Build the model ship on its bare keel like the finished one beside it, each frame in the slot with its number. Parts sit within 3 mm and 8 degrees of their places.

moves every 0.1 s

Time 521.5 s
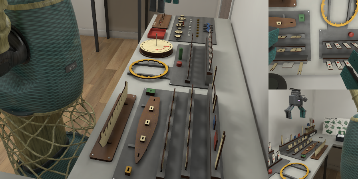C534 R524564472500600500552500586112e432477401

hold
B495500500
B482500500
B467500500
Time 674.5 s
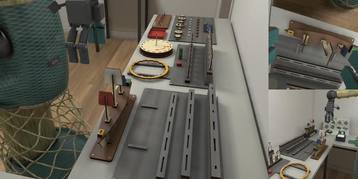C534 R466574406500600501523500597112e358500355

hold
hold
R500500501
hold
hold
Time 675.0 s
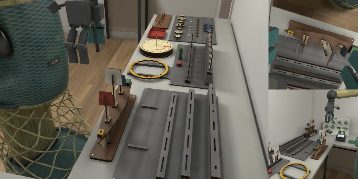C534 R466574406500600501523499597112e358500355

hold
hold
hold
hold
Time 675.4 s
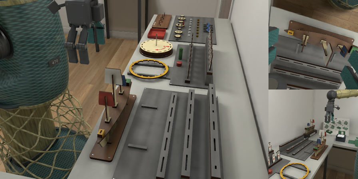C534 R466574406500600501523499597112e358500355

hold
hold
hold
hold
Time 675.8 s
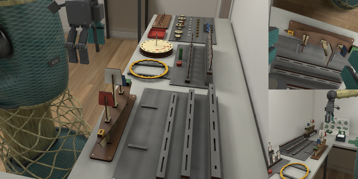C534 R466574406500600501523499597112e358500355

done
